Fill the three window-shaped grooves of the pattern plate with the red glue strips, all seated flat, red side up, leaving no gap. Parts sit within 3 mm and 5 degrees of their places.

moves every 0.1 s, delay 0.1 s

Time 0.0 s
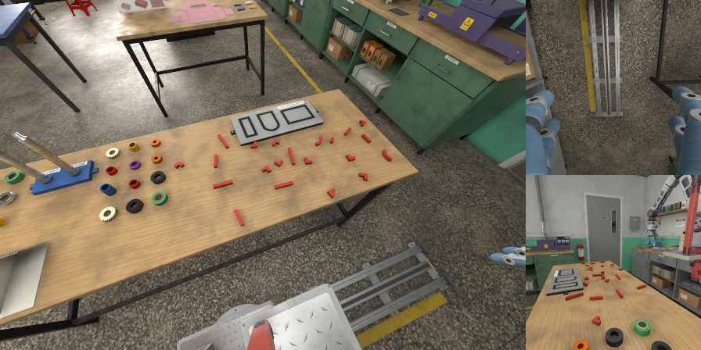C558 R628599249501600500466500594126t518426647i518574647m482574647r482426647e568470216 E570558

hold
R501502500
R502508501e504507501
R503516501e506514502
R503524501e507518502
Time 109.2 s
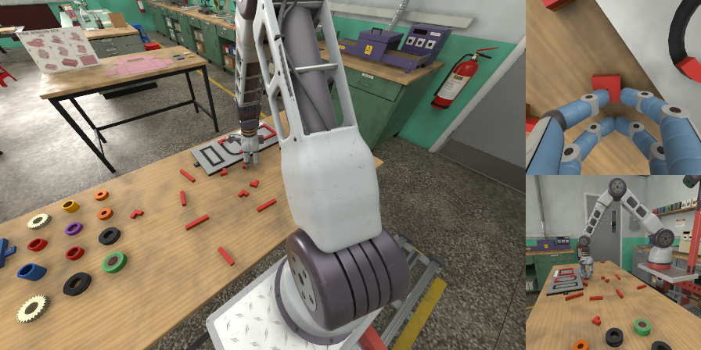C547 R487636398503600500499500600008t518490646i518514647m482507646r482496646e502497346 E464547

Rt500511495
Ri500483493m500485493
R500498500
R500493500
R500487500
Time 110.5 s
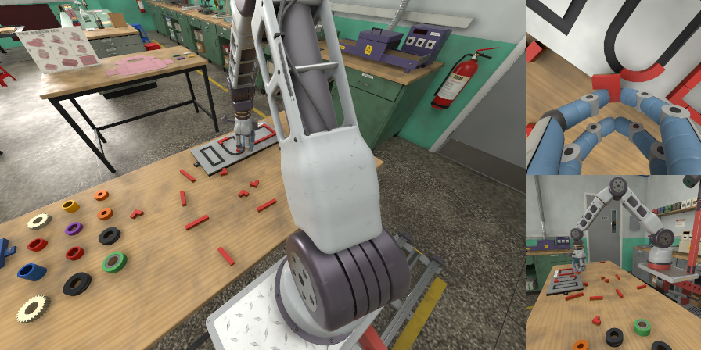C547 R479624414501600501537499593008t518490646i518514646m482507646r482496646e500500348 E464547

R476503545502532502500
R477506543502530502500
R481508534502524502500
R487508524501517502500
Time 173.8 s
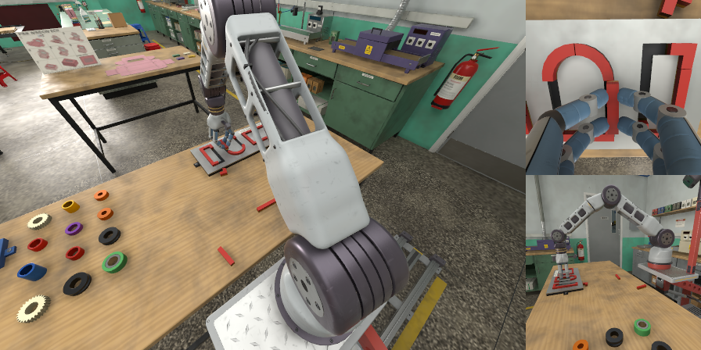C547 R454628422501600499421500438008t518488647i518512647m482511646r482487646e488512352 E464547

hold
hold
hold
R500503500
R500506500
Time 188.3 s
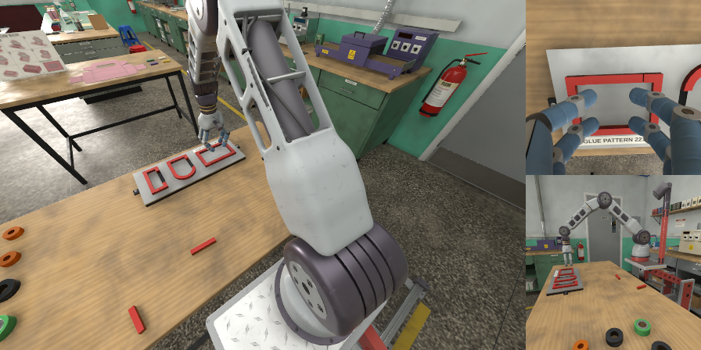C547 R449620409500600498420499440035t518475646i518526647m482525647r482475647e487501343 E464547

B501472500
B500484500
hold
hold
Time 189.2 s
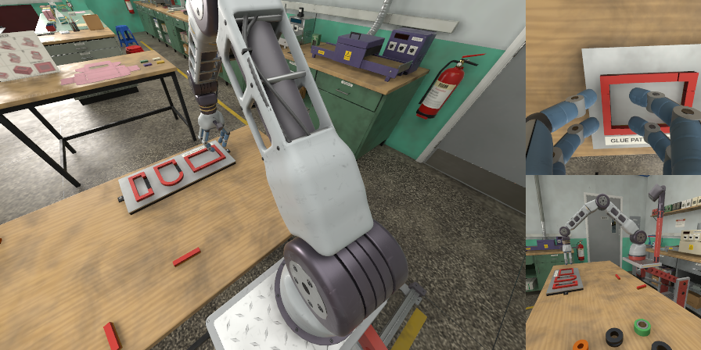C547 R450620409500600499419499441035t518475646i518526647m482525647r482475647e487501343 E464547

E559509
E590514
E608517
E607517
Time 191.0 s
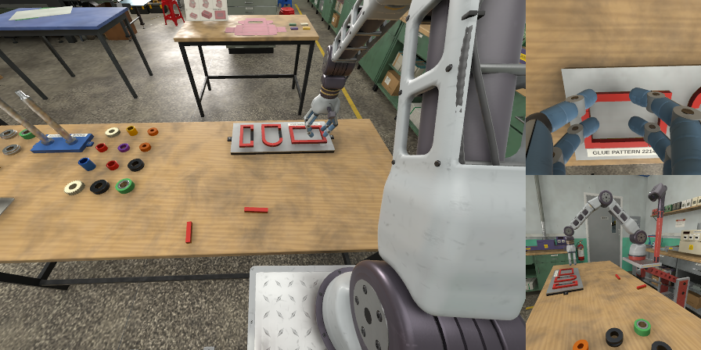C553 R548618393499600499400499497035t518475646i518526647m482525647r482475647e547492324 E500553

R452499458500498500500
R452499458500498500500
R453500458
R453500458499498500500
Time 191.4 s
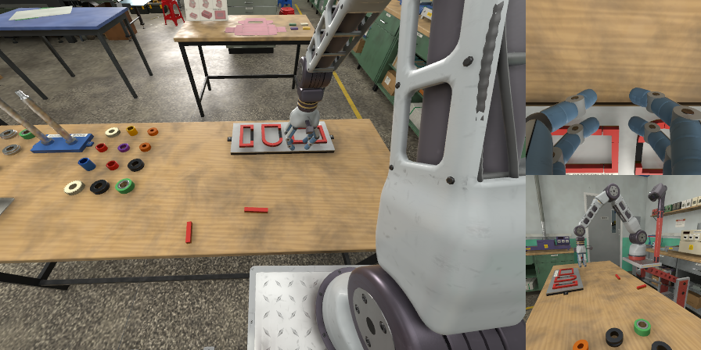C553 R527618376500600500400500494035t518475646i518526647m482525647r482475647e536484314 E500553

R452500459
R452500459500498500500
R453500458
R452500458500498501500
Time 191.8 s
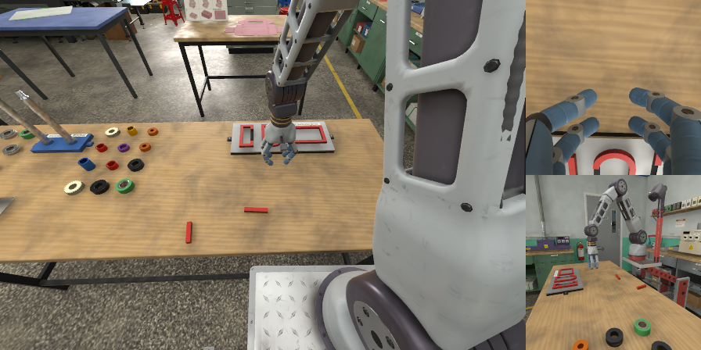C553 R506618358500600500400500491035t518475646i518526647m482525647r482475647e526480304 E500553

R452500459
R453499459499498500500
R453500459499498500500
R452500459500498501500
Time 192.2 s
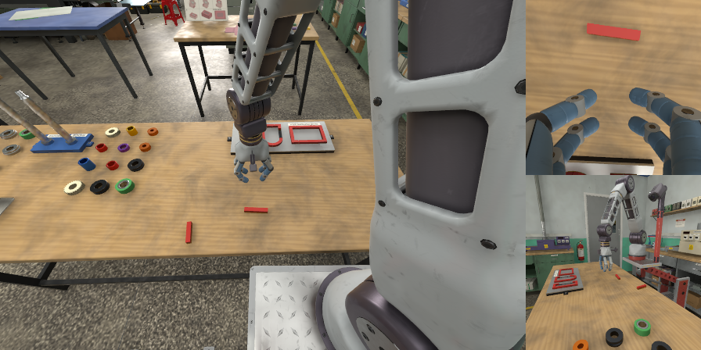C553 R485618340500600500401500488035t518475646i518526647m482525647r482475647e515477295 E500553

R452500459500498501500
R452500459
R452500460499498500500
R452502460
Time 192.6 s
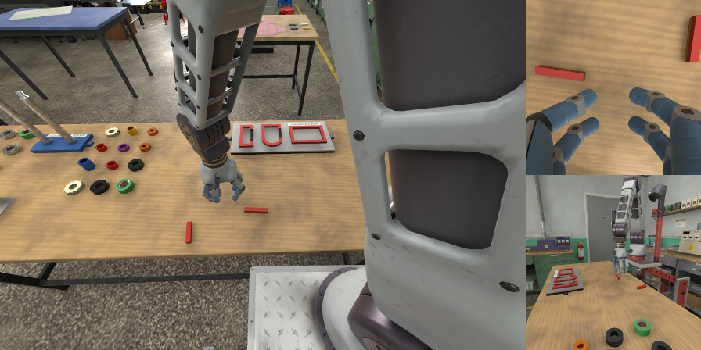C553 R464618322500600500401500486035t518475646i518526647m482525647r482475647e505478286 E500553

R452509460500498501500
R455516462500498501500
R465523470
R476526480499499500500
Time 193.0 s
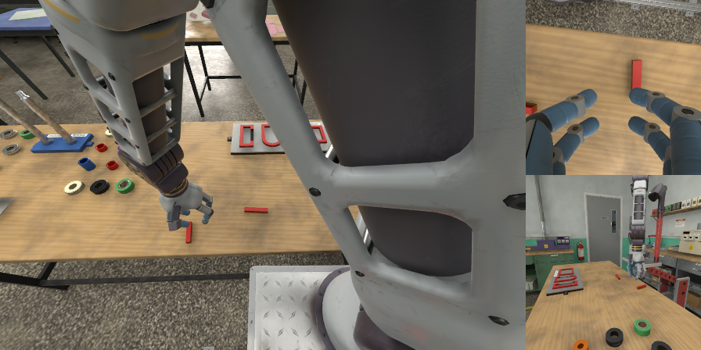C553 R446624306500600500401500483035t518475646i518526647m482525647r482475647e491483280 E500553

R487520490
R495511496
R499504500500500501500
hold
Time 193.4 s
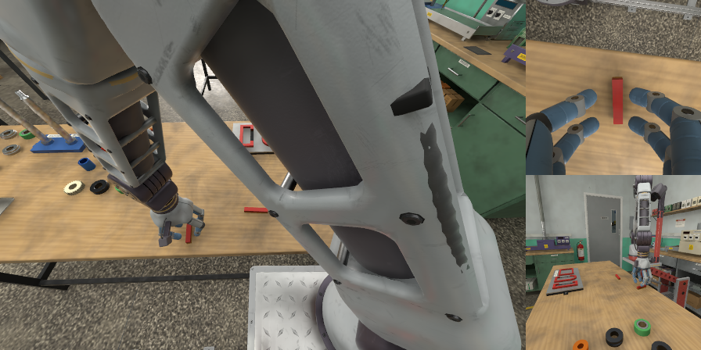C553 R442630303500600500402500483035t518475646i518526647m482525647r482475647e486486281 E500553

hold
R500500500
Rt500501500i500498500m500498500r500502500
R498503499t500504500i500495500m500495500r500505500
R496506499t500504500
R496508499t500504500i500495500m500495500r500505500
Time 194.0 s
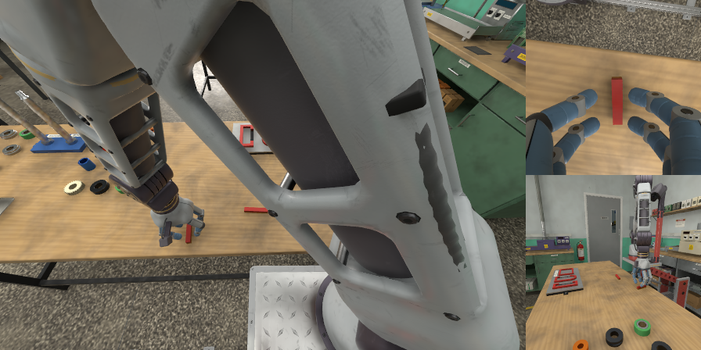C553 R442631303500600500402500483030t518477646i518523647m482523647r482478647e485487281 E500553

R499508499t500504500i500495500m500495500r500505500
R500507500t500504500i500495500m500495500r500505500
R500505500t500504500i500495500m500495500r500505500
R500503500t500504500i500495500m500495500r500505500
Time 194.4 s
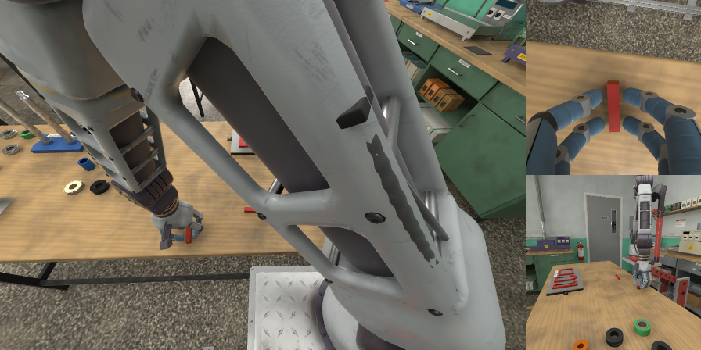C553 R441634303500600500402500483019t518482646i518517647m482517647r482483647e483489282 E500553

Rt500504500i500495500m500495500r500505500
Rt500504500i500495500m500495500r500505500
Rt500504500i500495500m500499500r500501500
Rt500501500i500497499m500496499r500504499
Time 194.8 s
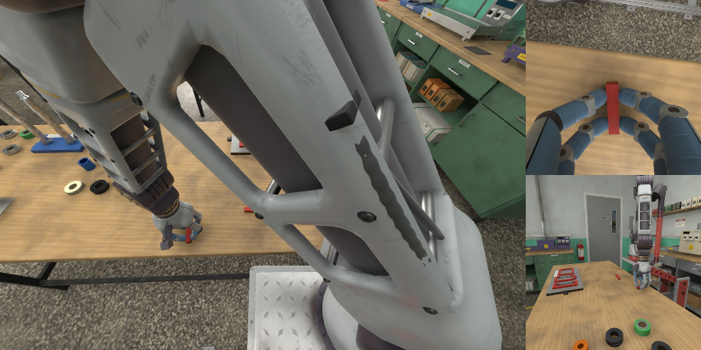C553 R441634303500600500402500483010t518486647i518513647m482514647r482487647e482489282 E500553

Rt500505498i500491496m500490496r500510496
Rt500509496i500485493m500484493r500516493
Rt500511495i500483492m500482492r500518492
Ri500484493m500483492
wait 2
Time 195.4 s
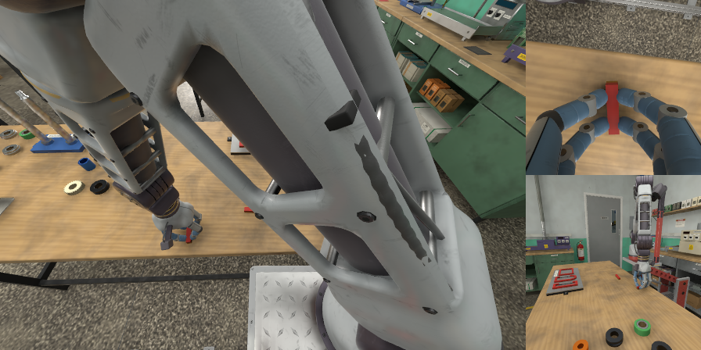C553 R441634303500600500402500483008t518487646i518511646m482512646r482488647e482489282 E500553

hold
hold
R499500500
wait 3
R500493500
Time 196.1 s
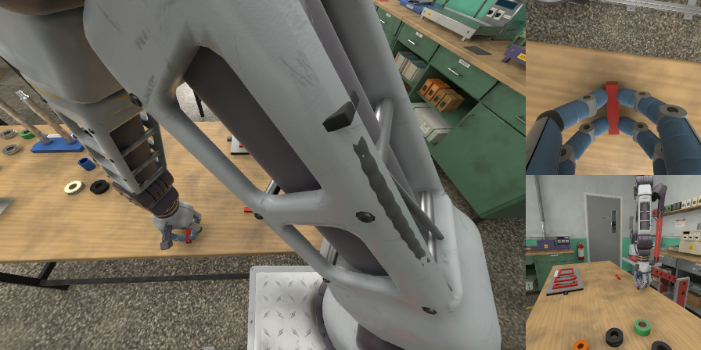C553 R441634303500600500402500483008t518487646i518511646m482512646r482488647e482489282 E500553

R500486500
R500478501
R502475503
R508479511
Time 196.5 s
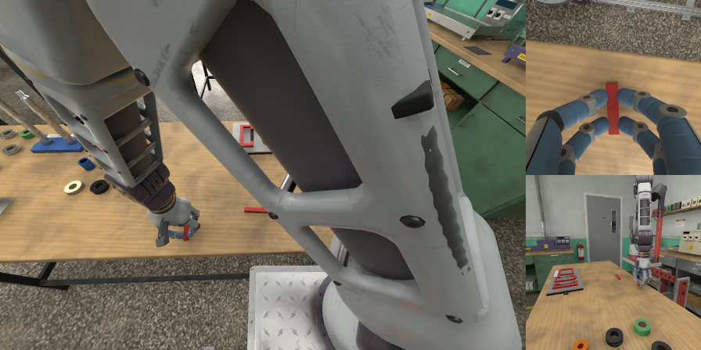C553 R441626303500600500402500483008t518487646i518511646m482512646r482488647e488485279 E500553

R516488522
R525495535500501500500
R531498545500502500500
R534500550500503499500
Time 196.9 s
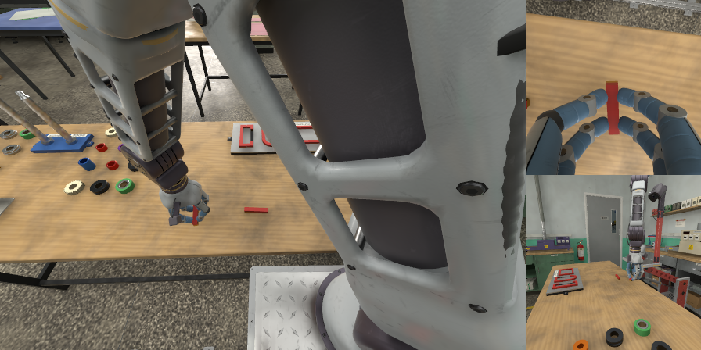C553 R451623317500600500401500484008t518487646i518511646m482512646r482488647e495482286 E500553

R535500551
R535500551501502500500
R536500551501502500500
R535500551500503499500
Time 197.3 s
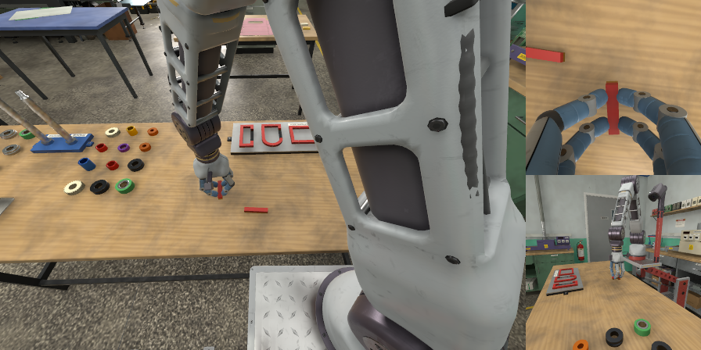C553 R467623339500600500401500487008t518487646i518511646m482512646r482488647e504484298 E500553

R535500550
R535500550501502500500
R535500551501502500500
R535501551501502499500
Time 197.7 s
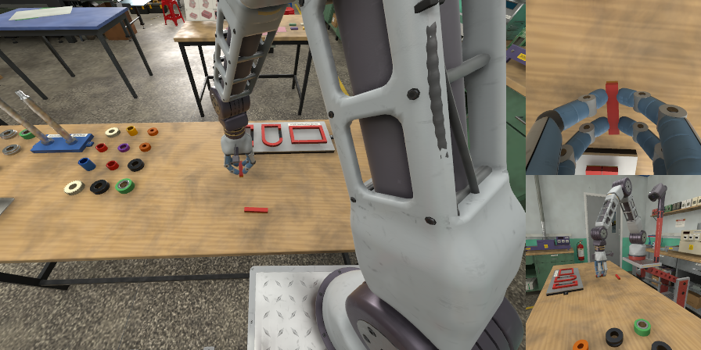C553 R482623361500600500400500491008t518487646i518511646m482512646r482488647e512487309 E500553

R535500551501502499500
R536500551500503500500
R536500551500503500500
R535500551501502499500
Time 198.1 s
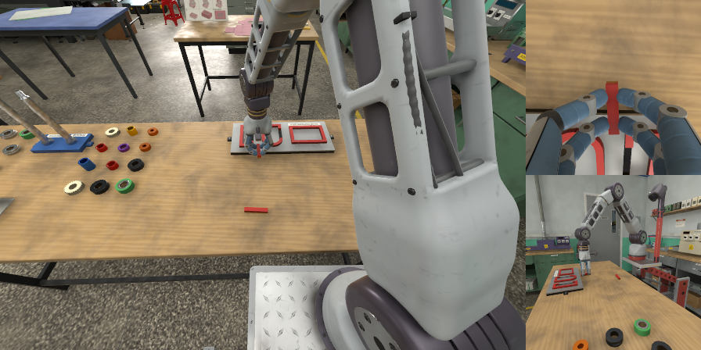C553 R498623383500600499400500494008t518487646i518511646m482512646r482488647e520493321 E500553

R535501550501502499500
R535503550
R533505547501502500500
R526507537
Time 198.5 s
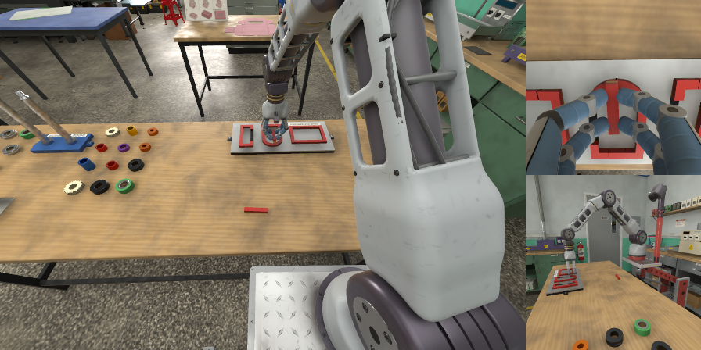C553 R513624405501600500400501497008t518487646i518511646m482512646r482488647e528503332 E500553

R518507526500501499500
R509505514
R503503505
R500501500501500500500
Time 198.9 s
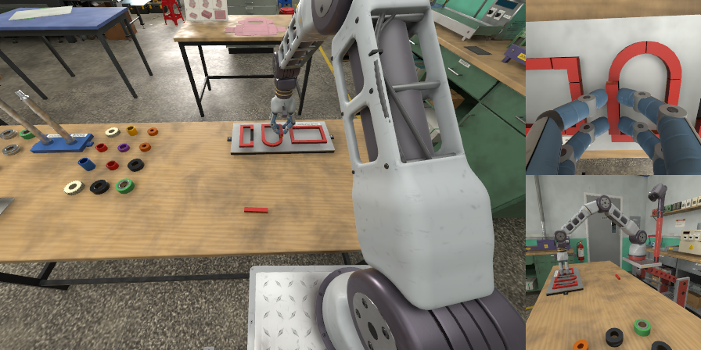C553 R519626412502600499400502498008t518487646i518511646m482512646r482488647e530509336 E500553

hold
hold
hold
R499500501
R498501501501501501500
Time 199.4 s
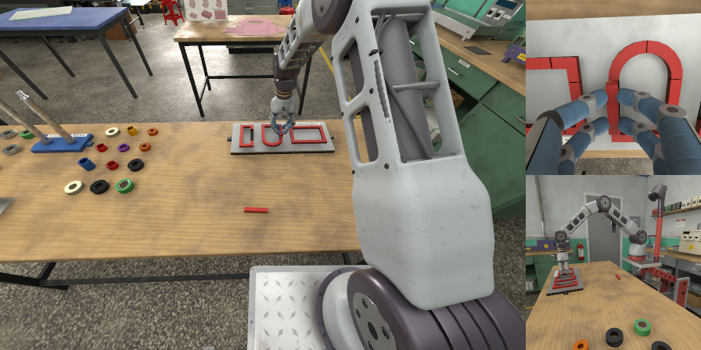C553 R518626412502600500400502498008t518487646i518511646m482512646r482488647e530509336 E500553

R499503501
R500504500500500500500
R500507500
R500507500
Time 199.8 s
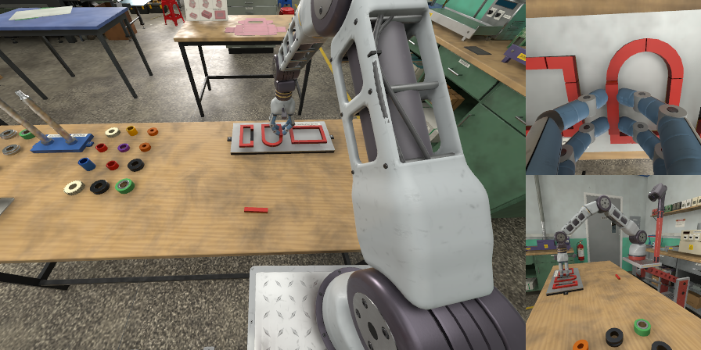C553 R518628412501600500400501499008t518487646i518511646m482512646r482488647e530509337 E500553

R500507500i500485493m500484493
R500505500
R500504500
R500503500
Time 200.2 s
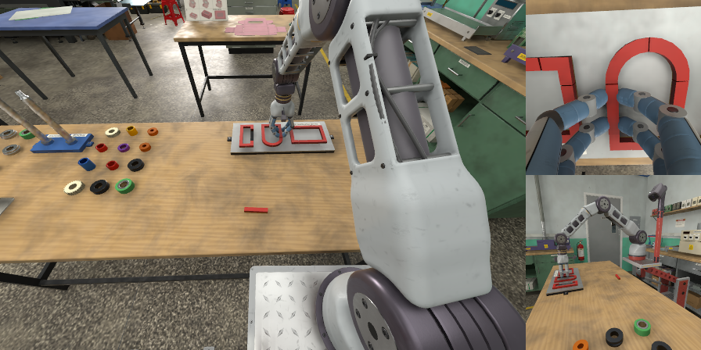C553 R518631412501600501400501499008t518487646i518511646m482512646r482488647e530511338 E500553

hold
hold
Rt500508496i500489495m500488495r500513494
R500501500t500503499i500496499m500496499r500505499
Rt500499500i500501500m500501500r500499500
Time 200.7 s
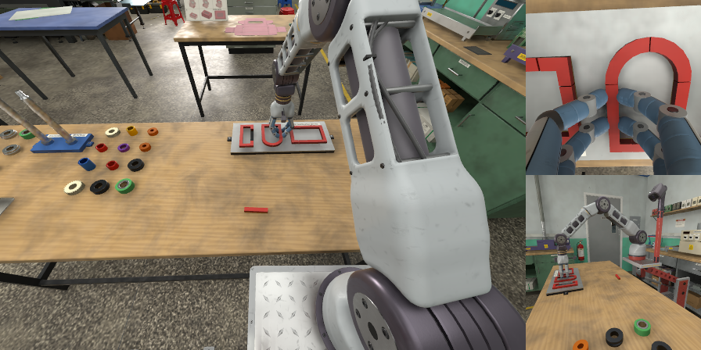C553 R518631412501600501400501499009t518487646i518512646m482512647r482488647e530511338 E500553

R500500500
R500501500t500499500m500501500r500499500
Rt500499500i500501500r500499500
R500499500t500497500i500503500m500503500r500497500
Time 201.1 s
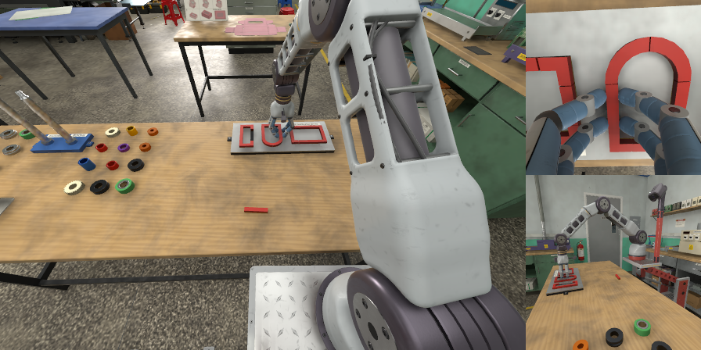C553 R518631412501600501400501499012t518485647i518513647m482514647r482486647e530511338 E500553

R500496500t500493500i500508500m500508500r500491500
R500493500t500491500i500511500m500511500r500489500
R500491500t500492500
R500487499t500496500
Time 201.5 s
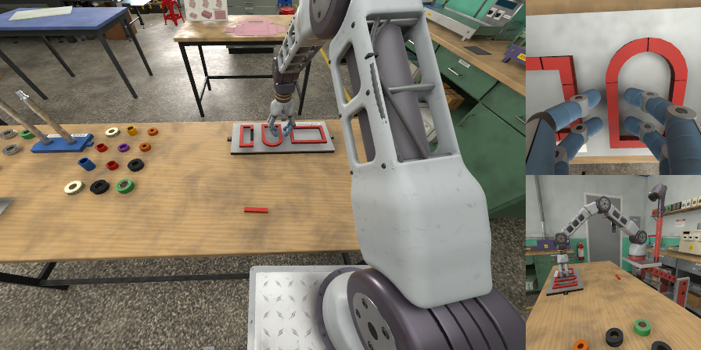C553 R518628412501600501400501499031t518476647i518523647m482523647r482476647e530510337 E500553

R499484497500502500500
R496487487500507500500
R493493473500514500500
R488496458500521500500
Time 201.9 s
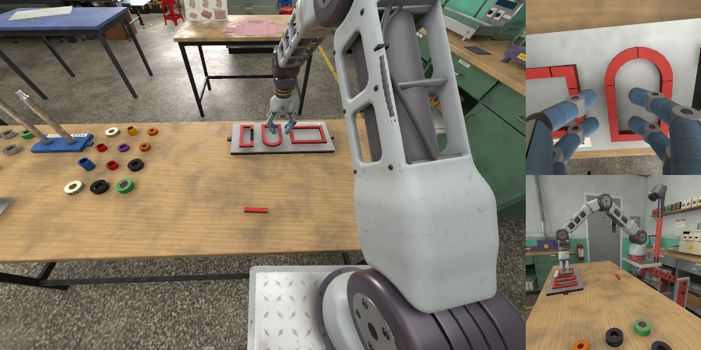C553 R516623406501600501400501509034t518475647i518525647m482525647r482474647e530503332 E500553

R485499446500527500500
R484499440500531500500
R484499439500532500500
R484500439499531500500
